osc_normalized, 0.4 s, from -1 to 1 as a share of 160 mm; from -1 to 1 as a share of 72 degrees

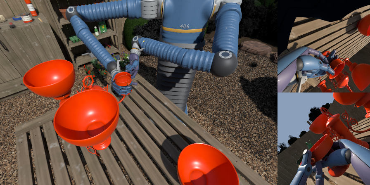R 584 -281 156, 41 91 0, 91 -41 1, 21, tips 18 11 147, 22 51 142, 6 43 138, -10 54 136. L 519 -315 196, 96 -27 11, -15 -14 98, 7, tips 23 -23 145, 24 -60 143, 5 -31 67, -8 -29 61. Camera 1111 -133 651, -70 -14 -70, -17 99 -3

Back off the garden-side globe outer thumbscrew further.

[0.000, 0.001, 0.000, 0.000, 0.000, 0.000, 0.86, 0.000, 0.000, 0.000, 0.000, 0.000, 0.000, 0.000, 0.000, 0.000, 0.000, 0.000, 0.000, 0.000, 0.001, 0.000, 0.000, -0.004, 0.000, 1.00, -0.005, -0.037, -0.006, 0.000, 0.041, -0.002, 0.000, 0.000, 0.000, 0.000, 0.000, 0.000]
